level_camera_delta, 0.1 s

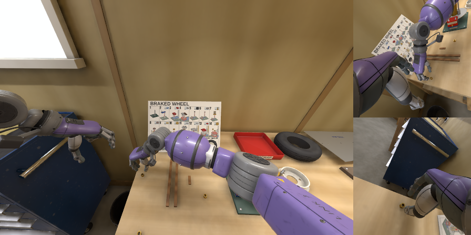R -164 494 332, 1 100 0, -97 1 23, 26, tips 15 26 124, 24 67 125, 6 67 125, -10 40 66. L -263 306 268, 0 100 0, -72 0 -69, 75, tips 15 -2 125, 24 -92 126, 7 -92 126, -10 -40 66. Base. Head 1 33. Camera 1373, 0 54 84, 100 0 0

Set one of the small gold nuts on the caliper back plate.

R500534500500496500501t500500500i500500500m500500500r500500500 L500500500500500500499i500500500m500500500r500500499 B500500500 E501499
